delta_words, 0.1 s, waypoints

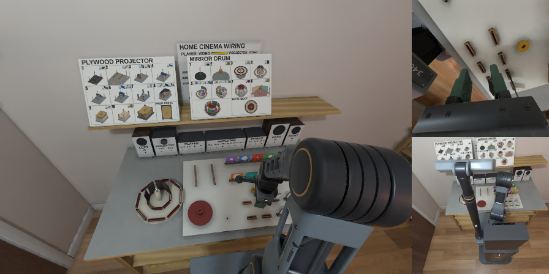R 223 614 339, -1 100 1, 18 -1 98, 36. Base. Head -6 39. Camera 740, 0 63 78, 100 0 0

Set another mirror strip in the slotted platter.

R right 102 down 22 near 9 ccw 14 tipright 1 B500500500 E497501
